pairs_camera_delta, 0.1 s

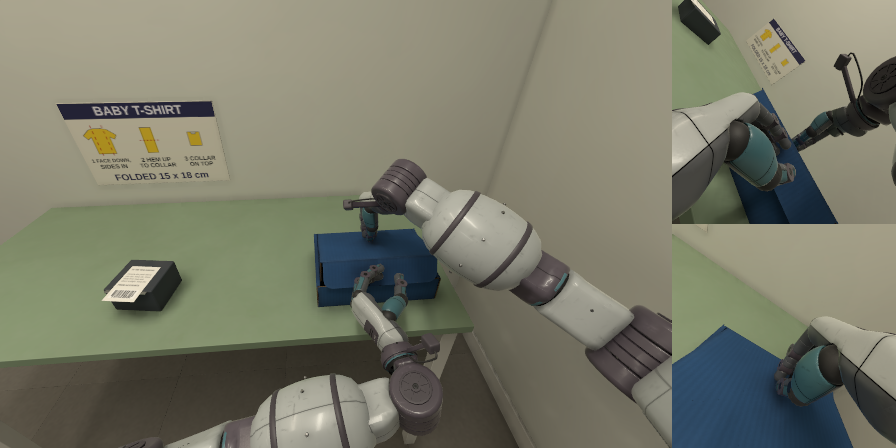R 90 26 790, 0 77 64, -9 -64 76, 0, tips 21 50 152, 30 65 155, 6 63 154. L 118 119 658, 43 -52 74, 90 25 -35, 25, tips 21 -36 153, 30 -81 154, 6 -81 155. Base. Head -5 35. Camera 1381, 0 -82 -57

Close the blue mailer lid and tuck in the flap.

R: position x=-1 y=-1 z=+2 thumb thumb_x=+1 thumb_y=+1 thumb_z=-1 index index_x=+0 index_y=-3 index_z=-1 middle middle_x=+0 middle_y=+0 middle_z=+0 | L: position x=+0 y=+0 z=+1 rotation rx=+0.0 ry=+0.1 rz=+0.0 grip=+1 thumb thumb_x=+0 thumb_y=+0 thumb_z=+0 index index_x=+0 index_y=+0 index_z=+0 middle middle_x=+0 middle_y=-2 middle_z=+1 | base forward=+0 left=+0 turn_left=+0.0
